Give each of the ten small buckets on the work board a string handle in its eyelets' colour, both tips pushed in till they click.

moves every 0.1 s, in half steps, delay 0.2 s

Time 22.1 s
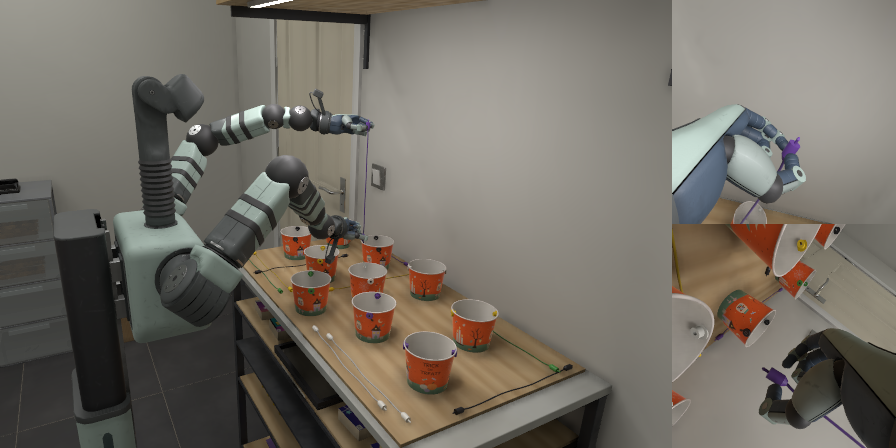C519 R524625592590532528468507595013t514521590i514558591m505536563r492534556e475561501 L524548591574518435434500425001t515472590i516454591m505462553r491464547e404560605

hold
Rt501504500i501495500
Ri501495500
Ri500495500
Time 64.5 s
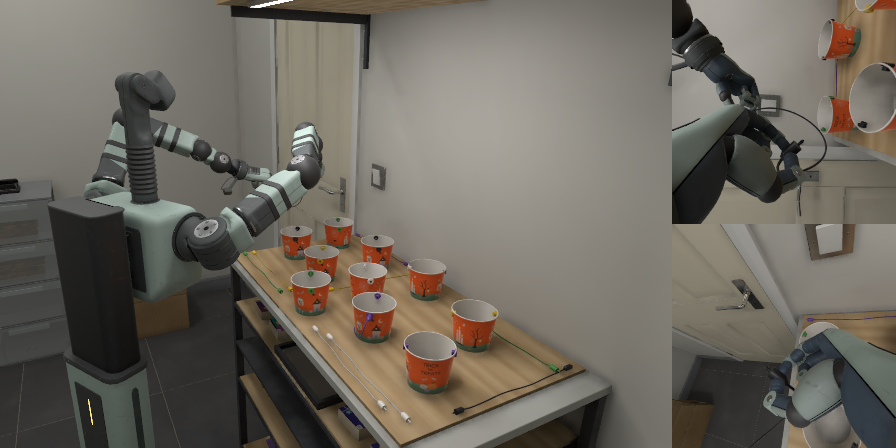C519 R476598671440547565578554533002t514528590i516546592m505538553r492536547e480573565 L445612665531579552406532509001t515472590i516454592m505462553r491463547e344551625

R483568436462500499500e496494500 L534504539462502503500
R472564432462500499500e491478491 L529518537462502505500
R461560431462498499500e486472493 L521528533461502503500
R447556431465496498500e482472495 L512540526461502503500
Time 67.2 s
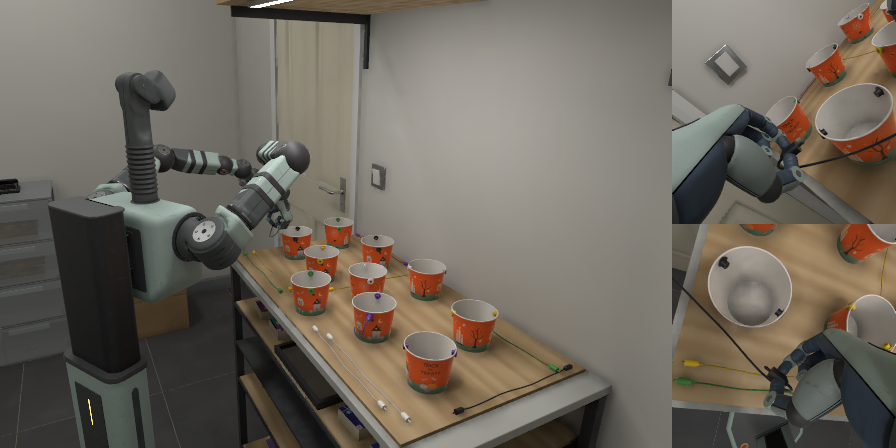C519 R451634634440578517579562497002t514528590i516546592m505538553r492536547e473564564 L452633678527594480404525491001t514472590i516454592m505462553r491463547e358582644

R536552500507512499500 L533556496506490501500
R545554500507512499500 L542558497506490501500
R549548500504508500500 L547550495504494500500
R548536502504504500500 L549536496
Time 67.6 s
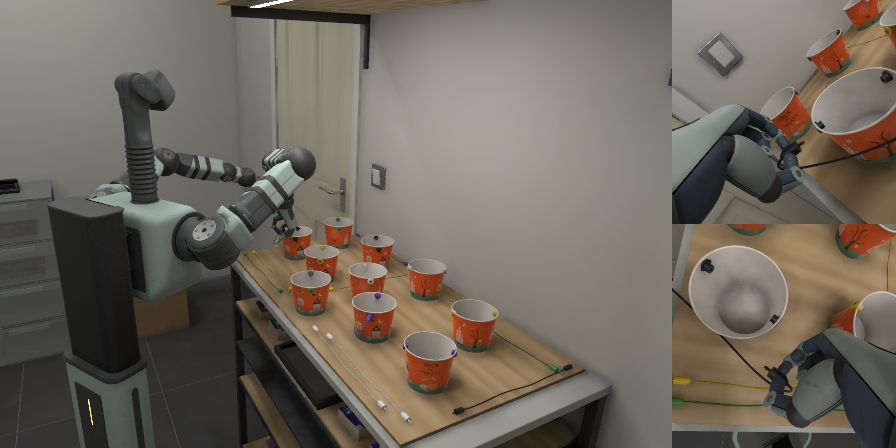C519 R456642634442578524579561494002t514528590i516546592m505538553r492536547e477567563 L457642679527595485404525487001t514472590i516454592m505462553r491463547e362585644

R543522504 L542522492
R533514505 L531514491
R517506502 L517504493
R504500500
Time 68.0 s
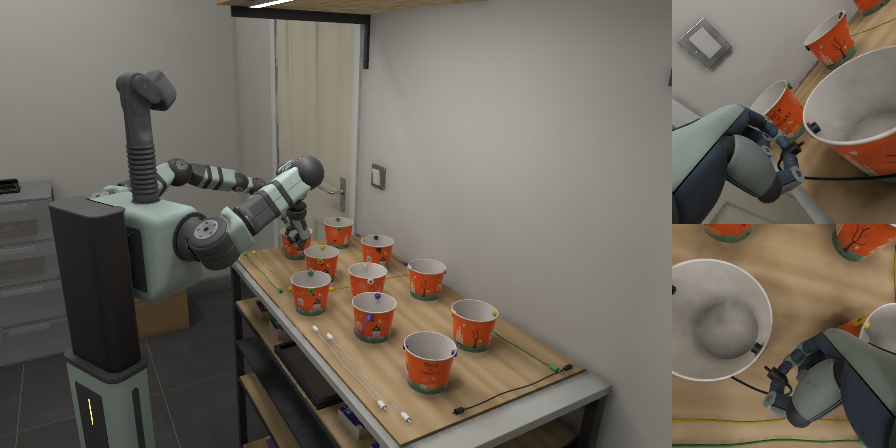C519 R465648635442577527578562493002t514528590i516546592m505538553r492536547e482572562 L466650678527595486404525485001t514472590i516454592m505462553r491463547e371592642

hold
L496498498
hold
hold
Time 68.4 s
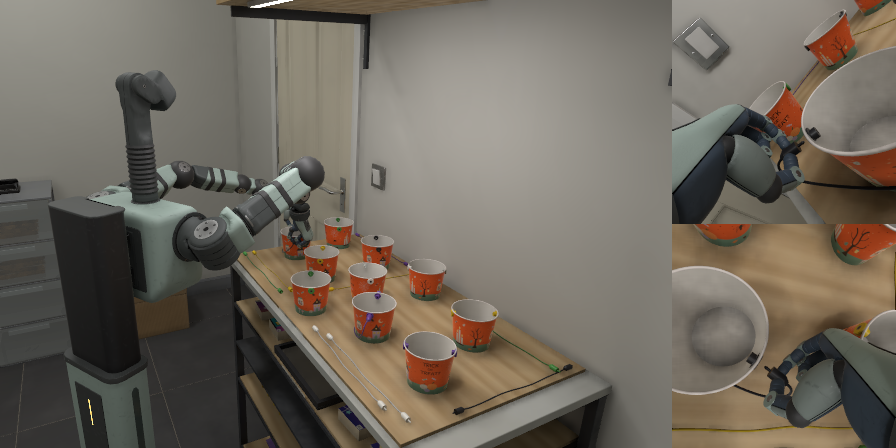C519 R467649636442577527579561493002t514528590i516546592m505538553r492536547e482573562 L468650678528595486404526485001t514472590i516454592m505462553r491463547e374594642

hold
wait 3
R499498497 Lt503484491i503516488
hold
hold
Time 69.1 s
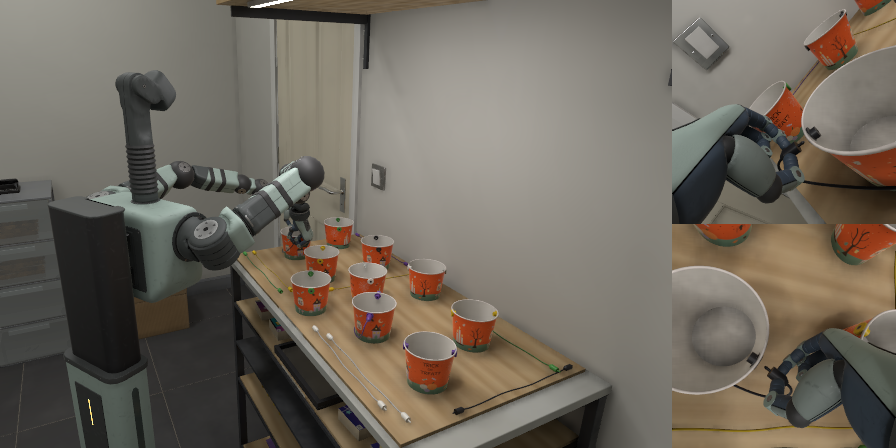C519 R467649636442577527579561493002t514528590i516546592m505538553r492536547e482573562 L468650678528595486404526485001t514472590i516454592m505462553r491463547e374594642

hold
hold
hold
hold
R497498501 L496498494500502500500
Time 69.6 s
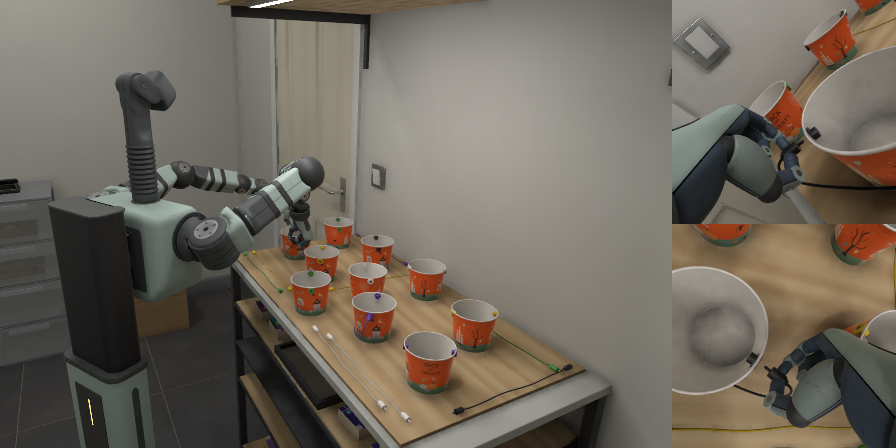C519 R468649636442577527579561493002t514528590i516546592m505538553r492536547e482573562 L468650678528595486404526485001t515472590i516454592m505462553r491463547e374594641

R497496505 L496498491500506500500
R498496508498500499500 L496496489
R498498508t503515492i504484487 L498498490
R498500508500500500500 L497498487
R498500508 L498498486
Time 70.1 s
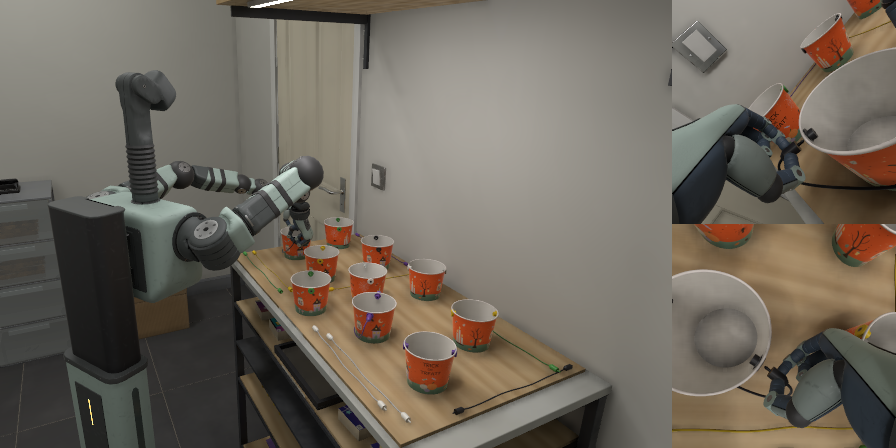C519 R467649637442577527579561493002t514528590i516546592m505538553r492536547e481573564 L468650677527595486404525488001t515472590i516454592m505462553r491463547e374594642

R499498506 L497498487
hold
hold
hold
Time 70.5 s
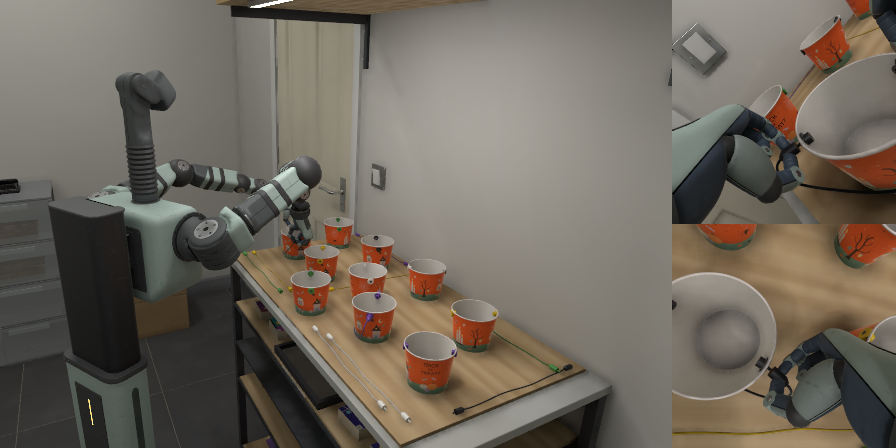C519 R468649638442577527579561492002t514528590i516546592m505538553r492536547e480573565 L468650676527595486404526487001t514472590i516454592m505462553r491463547e373593642

hold
hold
hold
hold
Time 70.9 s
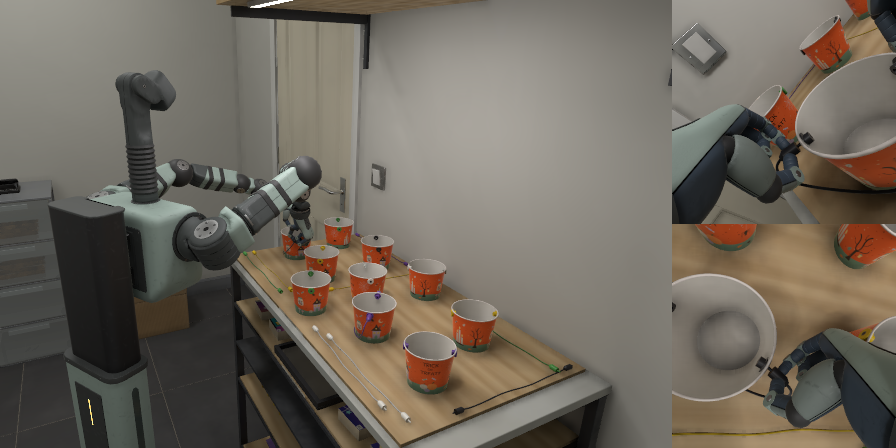C519 R468649638442577527579561492002t514528590i516546592m505538553r492536547e480573565 L468650676527595486404526487001t514472590i516454592m505462553r491463547e373593642

R496498503 L500500491
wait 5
R498498504499496515500 L499502488499502484500
R497500505501490525500 L499502488499502475500
R501498507501488507500 L499502488498504495500
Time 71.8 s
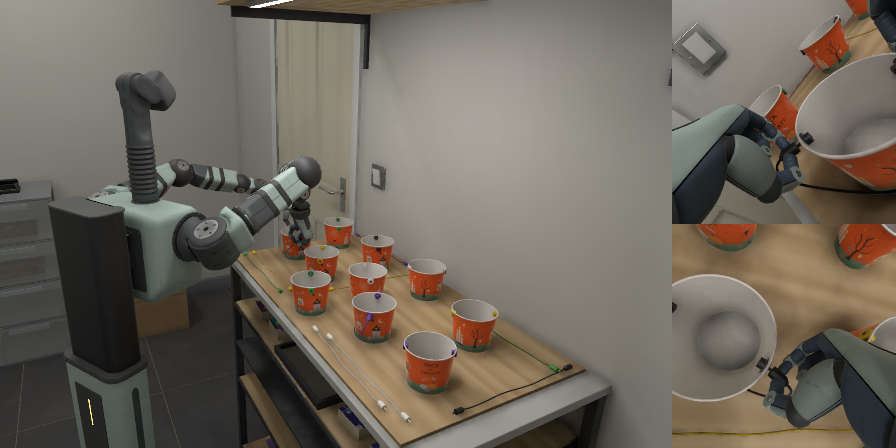C519 R468649639442577527579561492002t514528590i516546592m505538553r492536547e480573565 L468650676527595486404526487001t514472590i516454592m505462553r491463547e373593642

R501496507503488481500 L503502486497504519500
R497496505504492466500 L504502484497502532500
R495496506503496468500 L504502484497502532500
R496496507502498492500 L501500485498502508500
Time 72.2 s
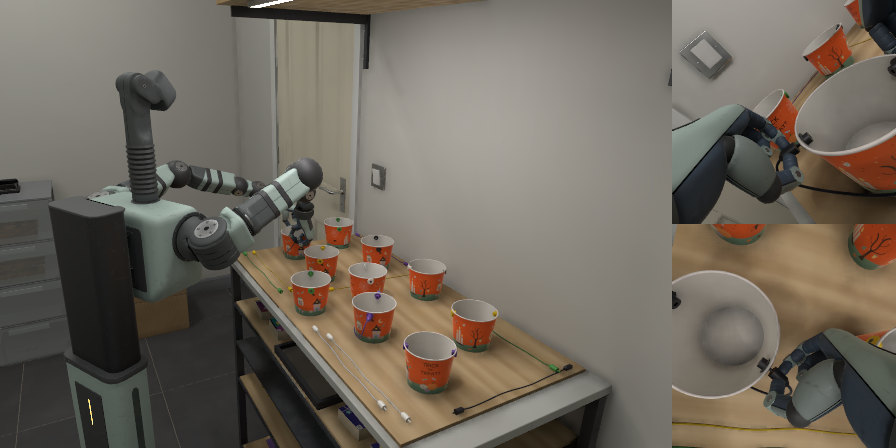C519 R468649639436573523575566497002t514528590i516546592m505538553r492536547e480574565 L468650676533593485406531488001t514472590i516454592m505462553r491463547e372594643

R496498507501500516500 L498502486499502484500
R497498505502500519500 L497502487500502482500
hold
hold
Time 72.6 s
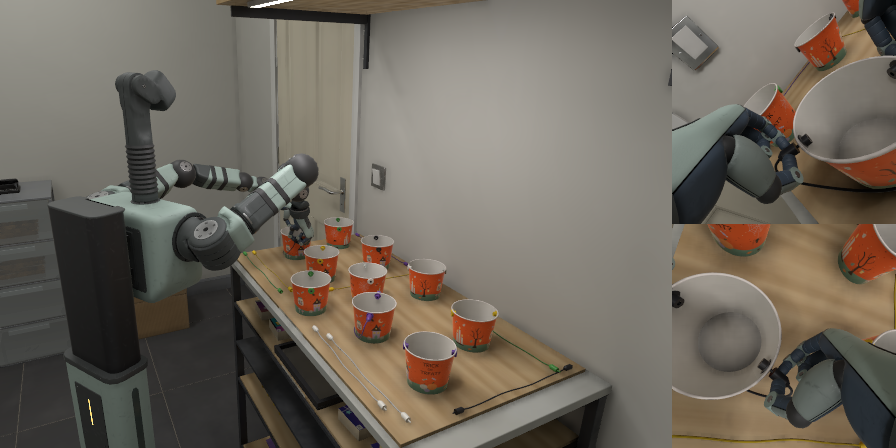C519 R468649639443579522581558499002t513528590i516546592m505538553r492536547e478573566 L468650675524596484403522488001t513471590i516454592m505462553r491463547e375593641

hold
R497496505500498487500 L503502486500502513500
R496496507498496472500 L503504486499502529500
R496494507497494465500 L503504486497500537500
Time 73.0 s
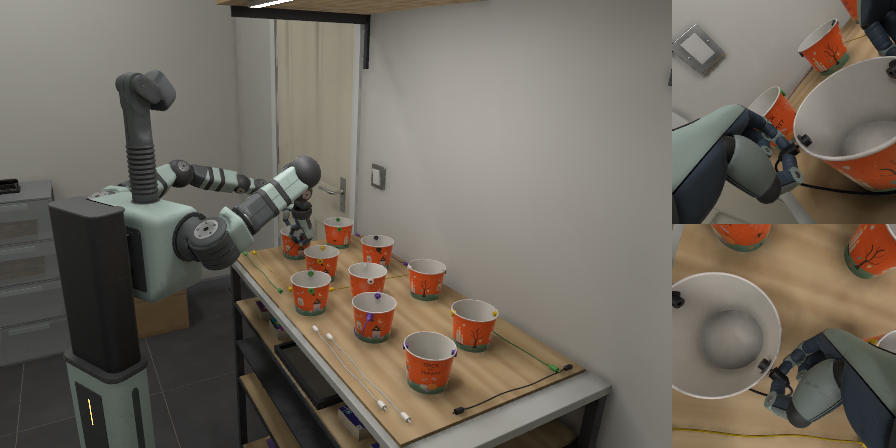C519 R468649639440577522579561500002t513528590i516546592m505538553r492536547e480573565 L468650675527595484404525488001t513471590i516454592m505462553r491463547e373593642

R496494507498496468500 L503504486497500532500t506484492
R496496507500498491500 L502502483498502508500
R496498507500498518500 L501502485500502482500
R498498508499500533500 L499502484501502467500
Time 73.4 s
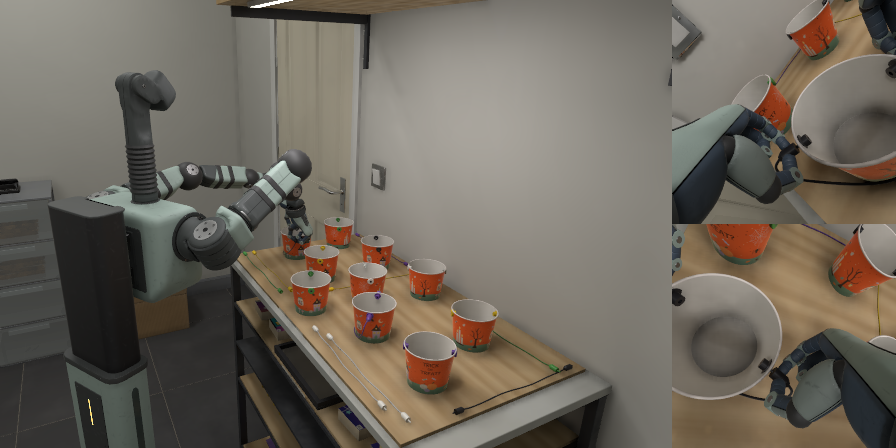C519 R469649639457588519590543501002t513528590i516546592m505538553r492536547e473570569 L467650675507598483401505488001t513471590i516454592m505462553r491463547e384595636

R496498507500500536500 L499502484503502463500
R496498507500500536500 L499500484503502463500e445520533
R498498504500500531500 L498500486500502469500
R498498504500498509500 L500502487499502493500
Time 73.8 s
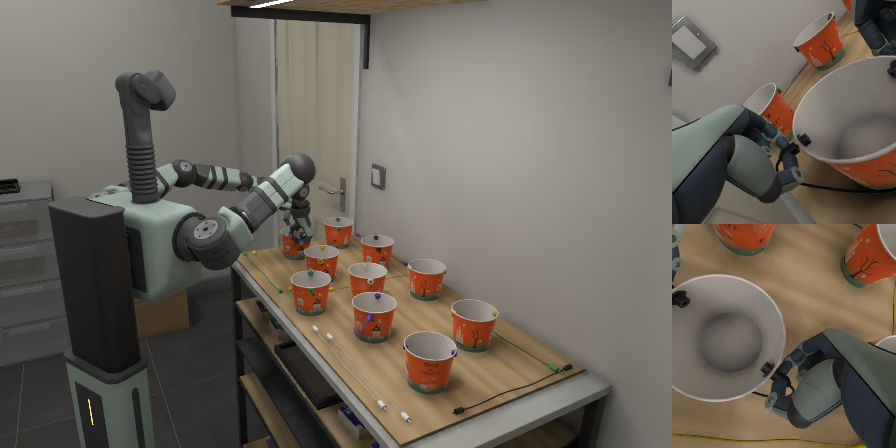C519 R468649640442580518581559500002t513528590i516546592m505538553r492536547e477573568 L468650675524596484403523488001t514472590i516454592m505462553r491463547e374593641

R496496504501498485500 L503502486499502515500
R496496503503500481500 L503500486500502518500
Rt505515494
hold
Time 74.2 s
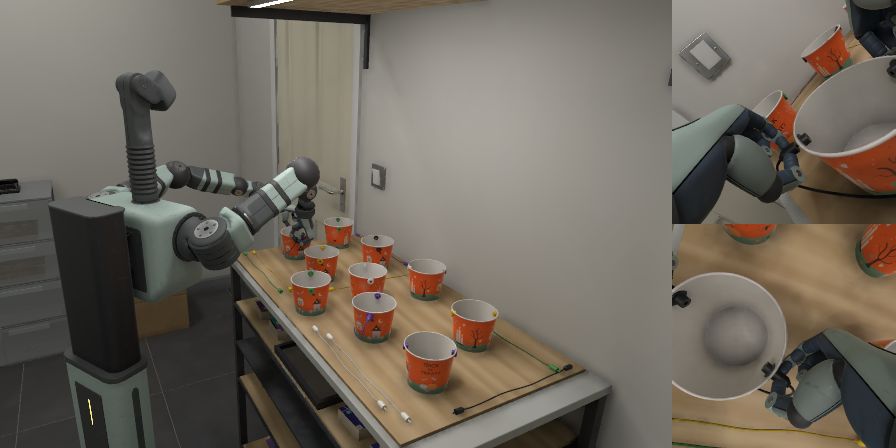C519 R468649640436575517576565500002t513528590i516546592m505538553r492536547e478574567 L468650675531594485405529488001t515472590i516454592m505462553r491463547e371594643

hold
R496496504501498485500 L503502486499502515500
R495496506501498476500 L505502487496504530500
R495496506501500494500 L505502487497504537500
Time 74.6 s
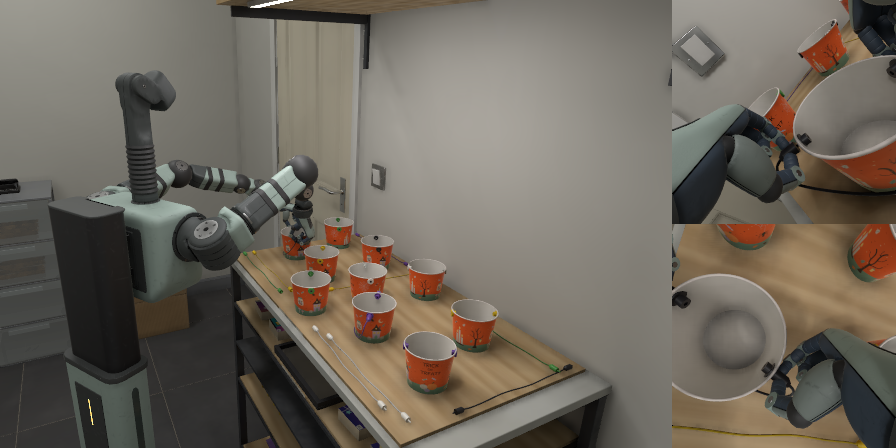C519 R468649640439577518579562500002t513528590i516546592m505538553r492536547e478573567 L468650674528595485404526488001t515472590i516454592m505462553r491463547e372594642

R499498506500500513500 L504504484497504532500
R499500506501500503500 L505502482498504508500
R499496506503500486500 L500502482500504482500
R492496507502498496500 L494500486501502467500
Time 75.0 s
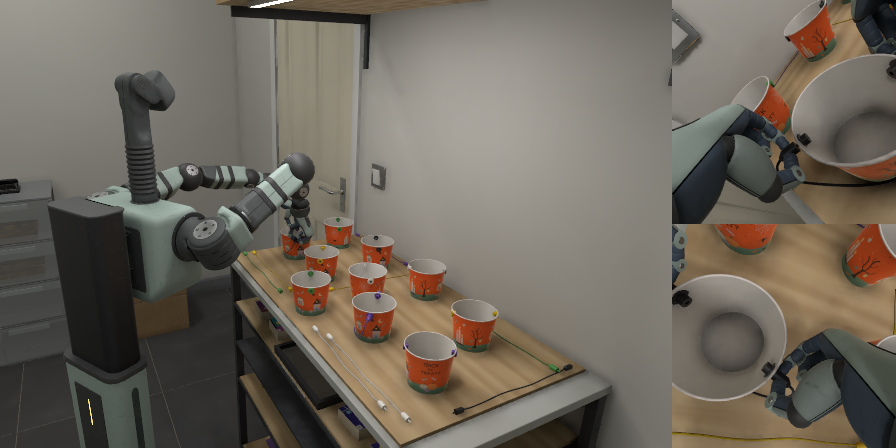C519 R468649640443580518581558500002t513528590i516546592m505538553r492536547e476572568 L468650674507598483401505489001t515472590i516454592m505462553r491463547e384595635

R491498509500498513500 L494500486500500464500
R496500507501500503500 L499502484500502464500
R500496504503500486500 L504500484500502469500
R498496504502500496500 L502500483500502491500
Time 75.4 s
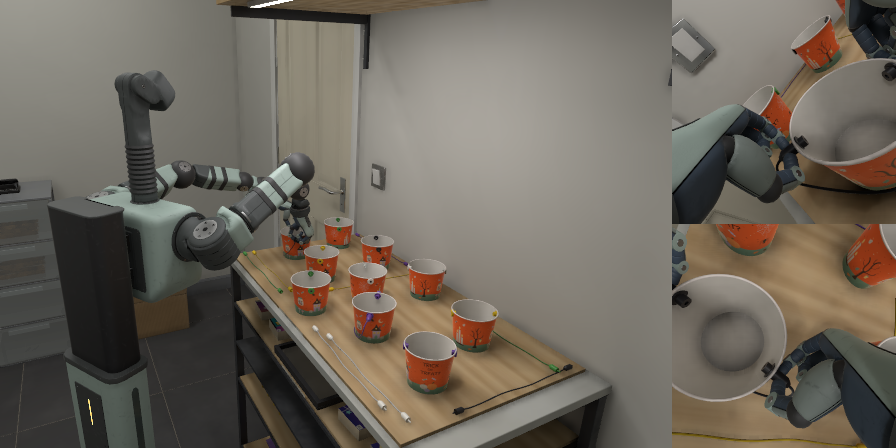C519 R468649640444581518582557501002t513528590i516546592m505538553r492536547e476572568 L468650674521596483402520490001t515472590i516454592m505462553r491463547e374594641

R496498504500500518500 L504500484499502515500
R498500504500500518500t506515493 L506500483500502518500
L506502483500502509500
R497498505501498503500 L501504485
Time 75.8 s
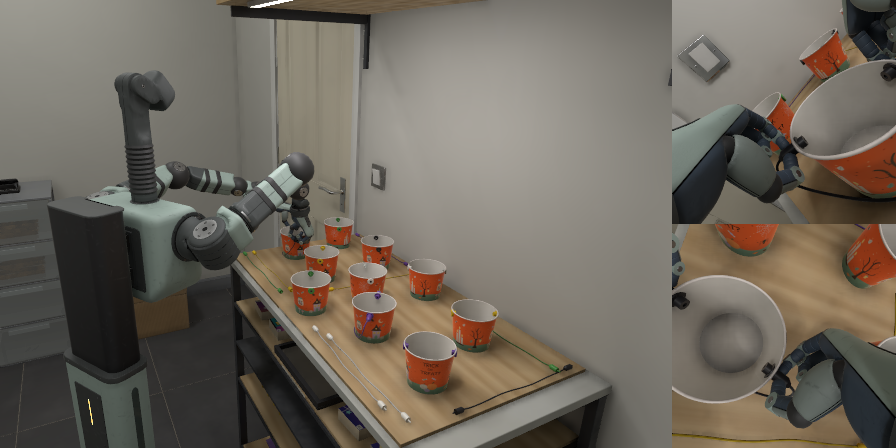C519 R468649641445581518583556500002t513528590i516546592m505538553r492536547e476573568 L467650674533593484406532490001t515472590i516454592m505462553r491463547e371595643

hold
hold
hold
R497498501 L502502487
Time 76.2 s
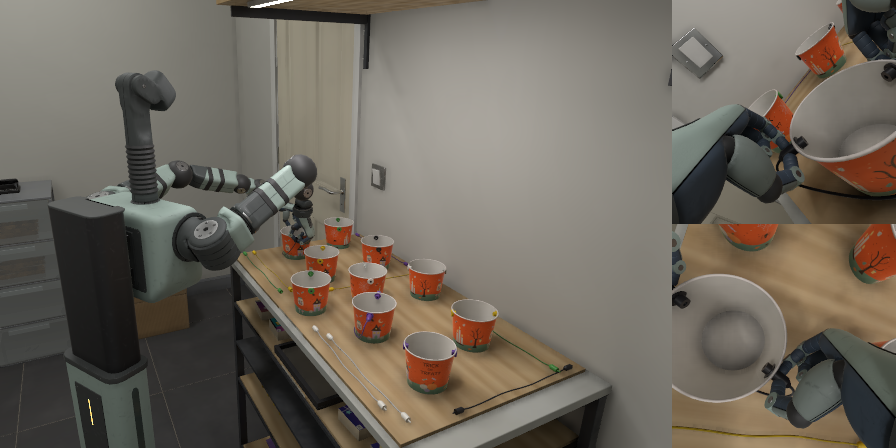C519 R468649640439578517579562500002t513528590i516546591m505538553r492536547e477573568 L468650674527595484404526490001t514472590i516454592m505462553r491463547e372594642

R496498498t505512495i503488491 L503502490t503488495i503513492
R496498498500502500500t502504499i501495498 L502502492t501496499i501505498
R497498496t499500500i500501500 L501500494500504500500t500501500i500499500
Rt499499500
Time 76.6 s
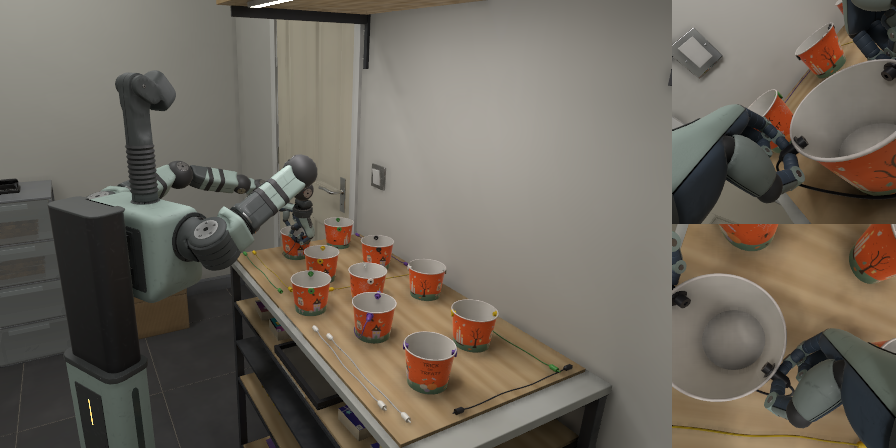C519 R468649640439577518579562501002t513528590i516546592m505538553r492536547e477573568 L468650674527595483404526491001t515472590i516454592m505462553r491463547e373594642

Lt500500499
Rt501499500i500501500 L497500496t500501499i500499499
R499498497t500497500i499503500 Lt500503500i499497500
Rt501493499i499509499m500499503r500499502 Lt500507500i499491499m500501503r500501502
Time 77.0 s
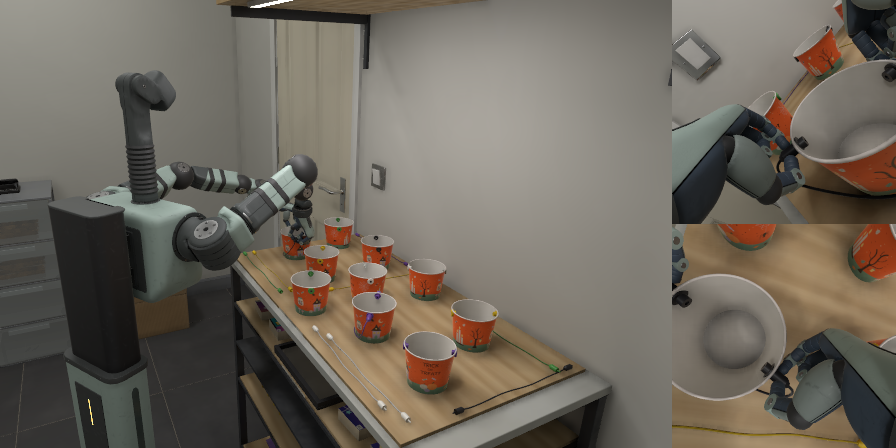C519 R468649640439577518579562500004t512526591i515547592m505538553r492536547e477573567 L468650674527595483404526492004t514474591i515452592m505462553r491463547e373595642

R502494496t501492501i499510500m500499506r500499504 L496494498t500508500i499490499m500501506r500502505
R509480491t501496500i499507500m500498506r500499505 L494478504t500504500i499493500m500501506r500502505
R513462487t501500500m500499506r500499505e504490488 L491462509t500500501m500500505r500502505
R508444479t501502500m500500504r500499504 L493450514t500498500m500500504r500501504
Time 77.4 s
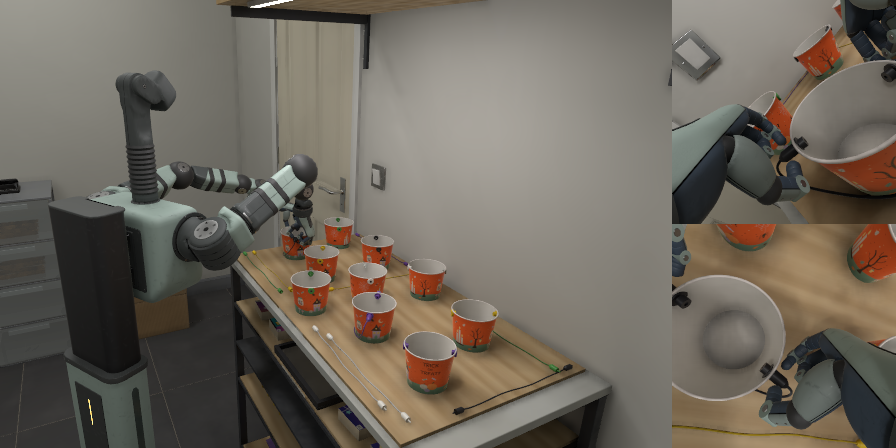C519 R469648640439577518579562500015t513519591i514557592m505537557r492535550e477573567 L468650674527595483404526492015t514481590i514443591m505463557r491465550e373595642

R497436474r500499503 L496446516i500501500
R488438474 L500450518r500500502
R487448478t500501500m500500501r500500501 L501456521
R491468487 L501474512
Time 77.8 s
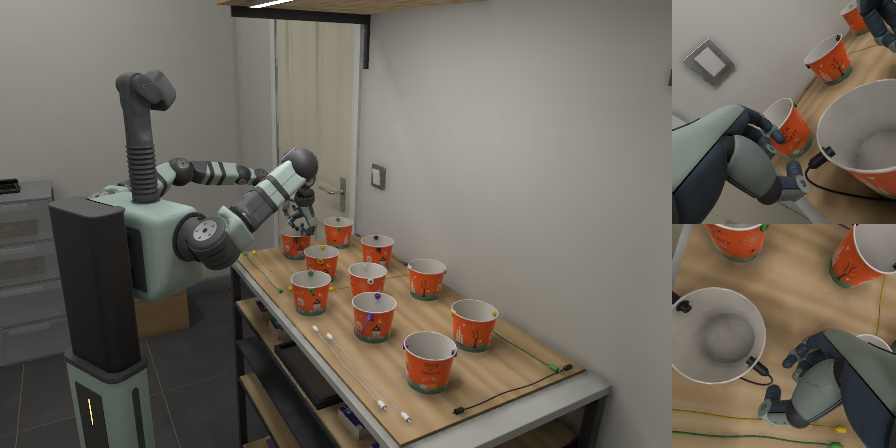C519 R470637636439577518579562500015t514520591i514558592m505537562r492534554e478568563 L468640677527595483404526492014t514480590i514442592m505464562r491466555e374592641

hold
hold
hold
hold
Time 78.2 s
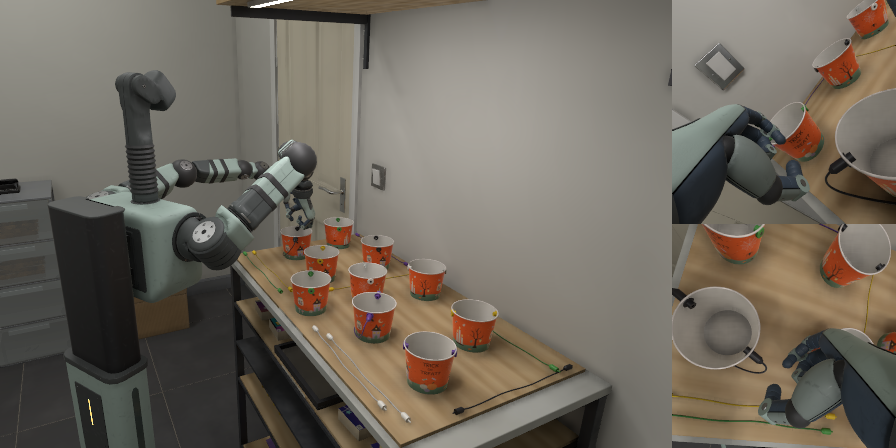C519 R469631634439577518579562500014t514521591i514558592m505536562r492534555e477564560 L468635680527595483404526492014t514479590i514442592m505464562r491466555e377593639

hold
L496498496
L496498494
hold
L496498496
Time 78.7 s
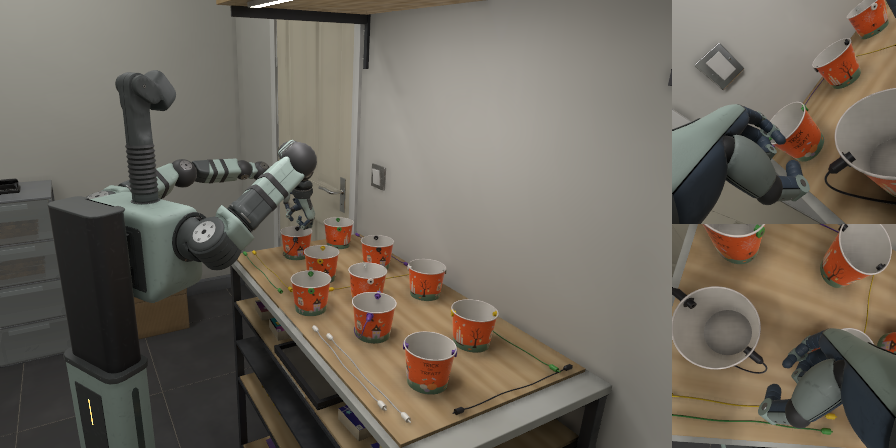C519 R469632634439577518579562500014t514521591i514558592m505536562r492534555e477564560 L468635680527595483404526492014t514479590i514442592m505464562r491466555e377592640

hold
hold
R522500484502498496500
R547502468502494492500
R573504452504492488500
